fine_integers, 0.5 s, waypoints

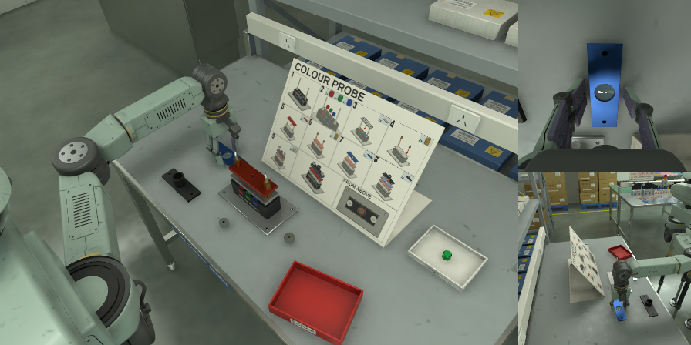R 716 350 21, 0 0 -100, 100 -2 0, 56. Base. Camera 267 -413 820, 41 56 -72, 73 -67 -11
71601,35040,2052,22428,21994,27,5565,0,0,0

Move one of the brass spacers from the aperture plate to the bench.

70699,31401,13192,22435,21992,23,2760,-12,2,-1
